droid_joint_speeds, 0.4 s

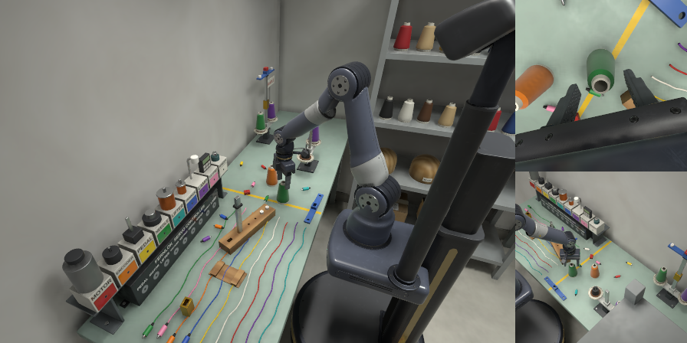R joints 21 31 102 0 47 -66, 420 -137 108, 0 0 -100, -71 70 0, 64. Torso joints 437. Base. Camera 125 785 830, 34 -75 -57, -92 -40 -2

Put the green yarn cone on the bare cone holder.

[0.00, 0.15, 0.04, 0.00, -0.19, 0.00, 0.42, 0.000, 0.000, 0.000, 0.000]
